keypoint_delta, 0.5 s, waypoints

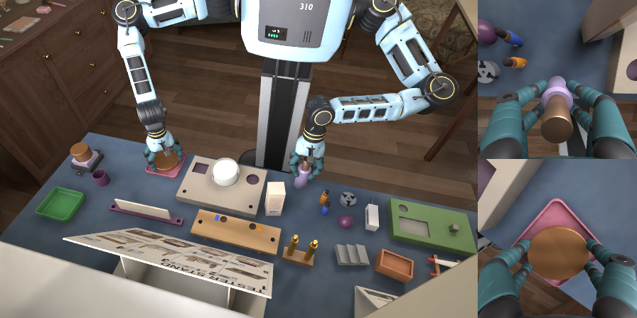R -263 769 628, -1 100 0, -86 0 -51, 75, tips 20 -44 131, 19 47 131, -19 49 131, -19 -45 131. L 205 716 535, -4 99 -16, -97 0 24, 25, tips 19 20 131, 19 -22 131, -19 -21 131, -19 21 131. Base. Camera 792, 0 77 63, 100 0 0

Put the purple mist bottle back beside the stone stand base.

R500500500488500493513500507t499532494i504450487m500450488r504549486 L500500500520500495481500505t500485494i500521492m500522491r500478491 B500500500
